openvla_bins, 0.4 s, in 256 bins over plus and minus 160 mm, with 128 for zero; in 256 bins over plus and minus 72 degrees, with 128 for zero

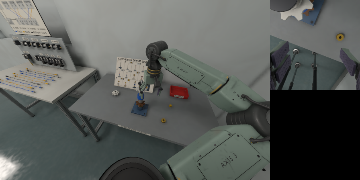R 90 26 529, 0 76 65, 99 -7 8, 89. Base. Camera 604, 0 -76 -65

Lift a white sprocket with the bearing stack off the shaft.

98 74 147 128 128 128 190 128 128 128
